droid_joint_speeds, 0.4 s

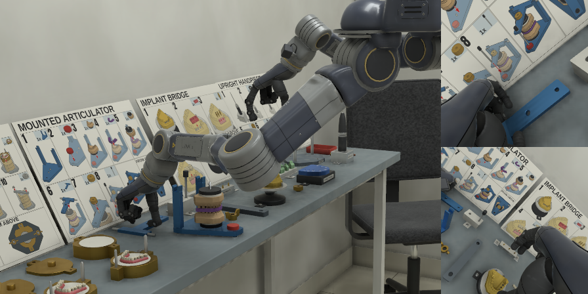R joints 24 83 -75 116 52 -101 77, 433 -37 237, 0 0 -100, 100 9 0, 68, tips 15 5 124, 23 88 125, 6 88 125, -10 41 66, -21 40 59. L joints 50 57 -85 72 42 -50 26, 612 266 7, 0 0 -100, -100 5 0, 24, tips 17 -19 106, 17 -74 108, 6 -43 74, -10 -40 66, -22 -39 60. Torso joints 579. Base. Camera -436 1566 521, 52 -83 -19, -85 -53 -2

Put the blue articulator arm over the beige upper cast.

[0.00, 0.00, 0.00, 0.00, 0.00, 0.00, 0.00, 0.28, 0.000, 0.000, 0.000, 0.000, 0.000, 0.000, 0.000, 0.000, 0.000, 0.000, 0.000, 0.000, 0.000, 0.000, 0.000, -0.01, -0.04, -0.01, -0.04, -0.02, 0.05, -0.01, 0.75, 0.000, 0.000, 0.000, 0.000, 0.000, 0.000, 0.000, 0.000, 0.000, 0.000, 0.000, 0.000, 0.000, 0.000, 0.000, 0.000, 0.000, 0.000, 0.000]
